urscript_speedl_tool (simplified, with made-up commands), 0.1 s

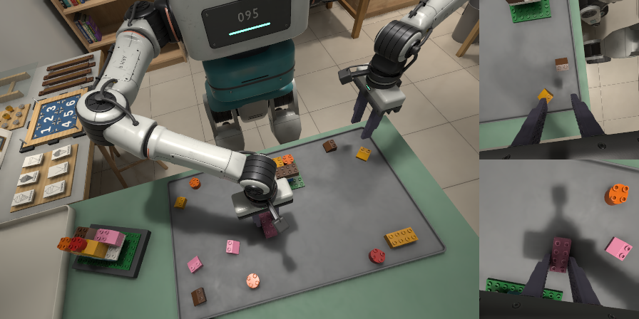R -28 668 220, 0 100 0, -96 0 -27, 35. L 254 588 443, 0 100 0, -22 0 97, 47. Base. Camera 1470, -13 84 52, 99 15 0

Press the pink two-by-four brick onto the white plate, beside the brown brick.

right: speedl(in_tool([0.000, 0.000, 0.000, 0.00, 0.00, 0.00]), a=5)
right: rq_move(255)
left: speedl(in_tool([0.000, 0.000, 0.000, 0.00, 0.00, 0.00]), a=5)
left: rq_move(161)
set_base([0.000, 0.000, 0.00])
